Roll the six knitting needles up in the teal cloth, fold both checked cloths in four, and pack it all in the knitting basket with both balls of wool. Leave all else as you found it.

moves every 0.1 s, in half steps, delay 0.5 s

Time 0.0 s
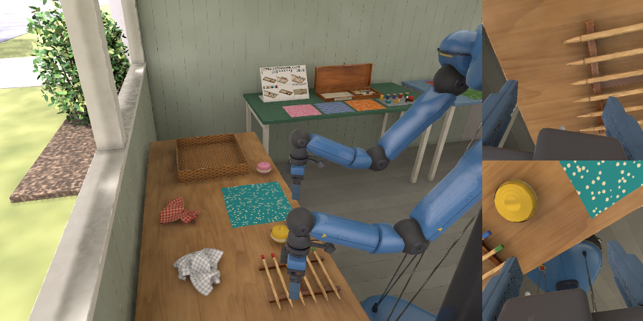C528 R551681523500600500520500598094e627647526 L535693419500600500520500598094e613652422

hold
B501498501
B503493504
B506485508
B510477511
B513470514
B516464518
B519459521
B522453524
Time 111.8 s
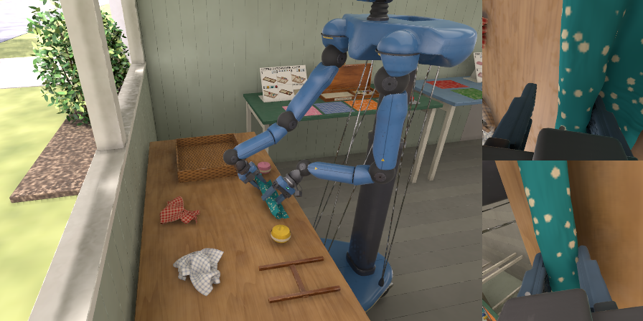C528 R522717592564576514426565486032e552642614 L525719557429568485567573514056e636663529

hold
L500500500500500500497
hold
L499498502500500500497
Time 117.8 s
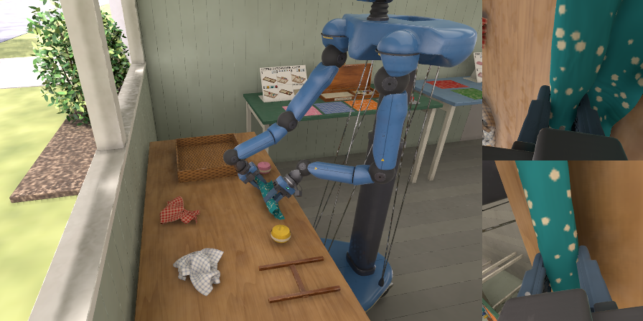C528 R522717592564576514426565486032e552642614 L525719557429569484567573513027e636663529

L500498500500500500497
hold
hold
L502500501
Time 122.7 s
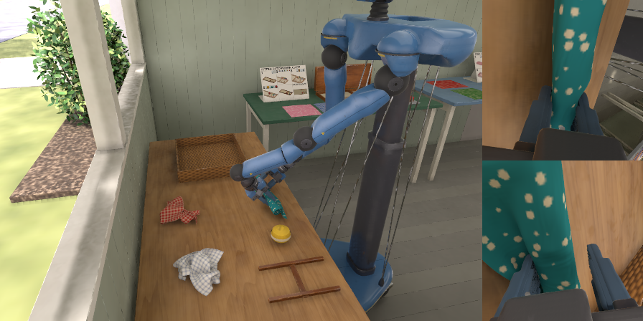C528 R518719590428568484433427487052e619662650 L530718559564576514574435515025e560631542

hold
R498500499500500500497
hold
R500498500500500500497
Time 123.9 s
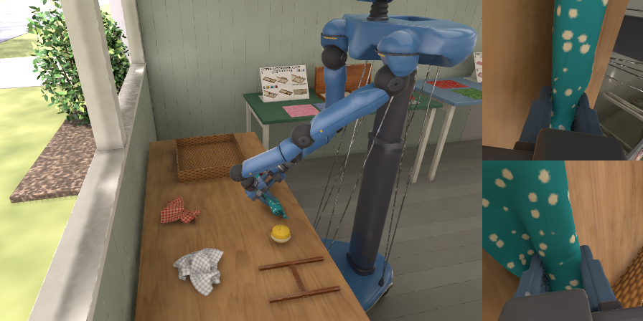C528 R518719590429569484433427486037e619662650 L530718558564575514574434515025e558628542

Le503500499
Le500496500
Le500496500
Le503500499
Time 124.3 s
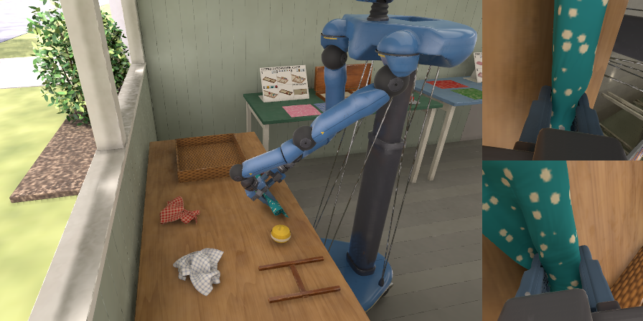C528 R518719590429568485433427486035e619662650 L530718558564575514574434515025e559631542

R500500500498502499500 Le503500499
Le503500499
Le500498500
Le500498500
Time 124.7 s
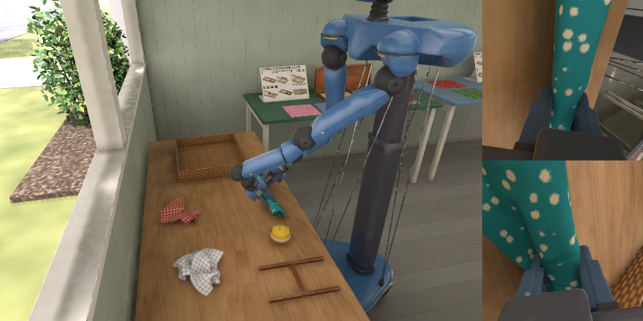C528 R518719590428568484433427486034e619662650 L530718558564575514574434514025e559631542

Le503500499
Le503500499
Le503500499
Le500496500
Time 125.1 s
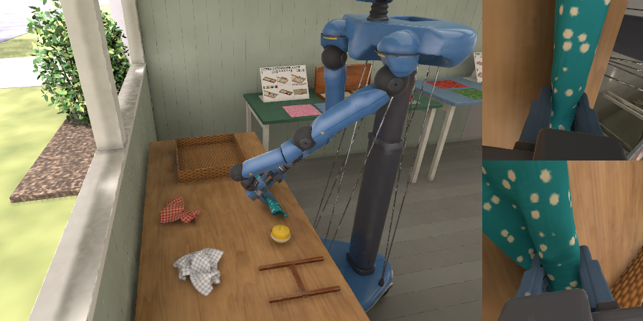C528 R518719590429568485433427486034e619662650 L530718558564575514574434514025e559631542

R500500500500500500500 L500498500
hold
R500500500500500500497 L502500501500500500535
hold
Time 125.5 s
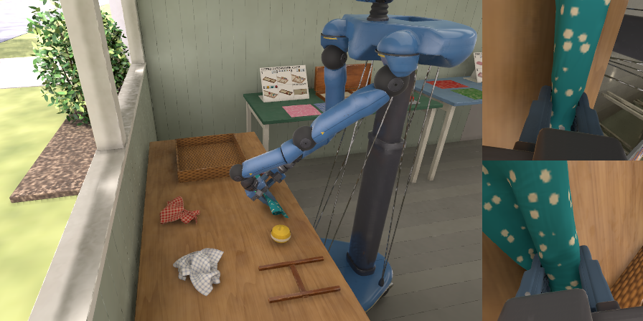C528 R518719590429568485433427486034e619662650 L530718558564575514574434514025e559631542

hold
L500500500
R500498500498502499497
hold
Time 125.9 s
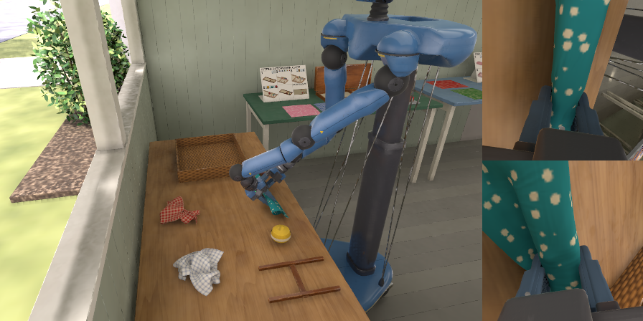C528 R518719590429569485433427485034e619662650 L530718558564575514574434515025e558630542

R502500501499500502497
R502500501
R502500501500500500500
R500498500
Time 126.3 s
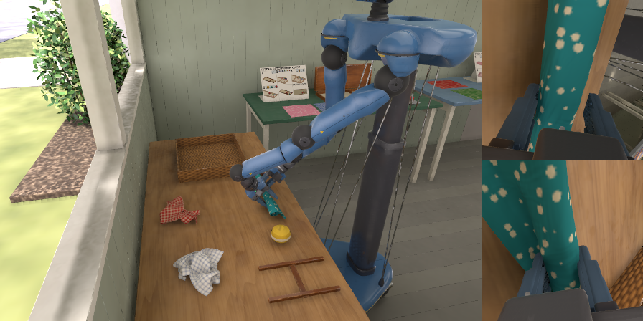C528 R518719590429569485433427485030e619662650 L530718559564575514574434514058e558630542

R500498500500500500507
R500498500500500500507
hold
hold
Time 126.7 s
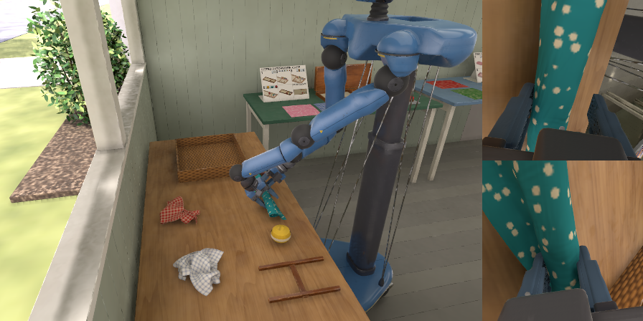C528 R518719590429568484433427485032e619662650 L530718558564575514574434514060e558629542

hold
hold
hold
hold
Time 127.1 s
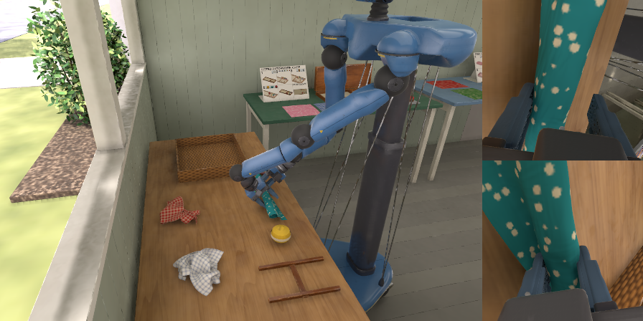C528 R518719590429568485433427485032e619662650 L530718558564575514574434514060e558629542

hold
R500500500499502494500 L500502500498500506500
R503500499500502488500 L500502500497500512500
R504500500503500481500 L506504499496500517500
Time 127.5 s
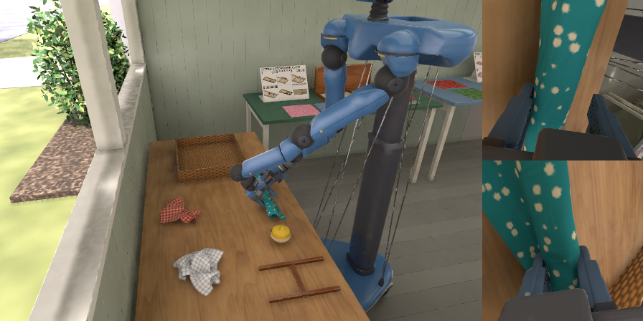C528 R518719590429568485433427485032e619662650 L530718559564575514574434514060e558629542

R506502502504500476500 L504504498497500519500
R504502500506500473500 L504506498495500523500
R504502500508500469500 L501506498494500527500
R507502500507502467500 L500506500495500530500
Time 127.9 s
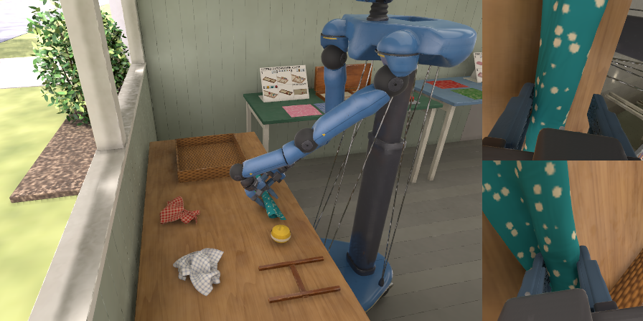C528 R518719590431571485431429486032e619662650 L530719559562577513576437515060e561633542

R509502501507502464500 L501506498493500529500
R508502503507500464500 L501506498493500529500
R508500503506500466500 L499504497495500530500
R509498501507500467500 L498504499494500527500
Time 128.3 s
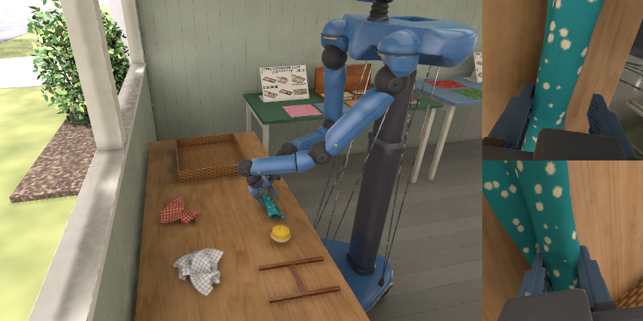C528 R519720590445583488419444483032e615663646 L530720558548587510585451517060e577647541

R509498501508500469500 L498504499494500527500
R506498502506500473500 L499502497495500526500
R506498502505500474500 L501500498496500521500
R504498500503500481500 L500500500497500515500
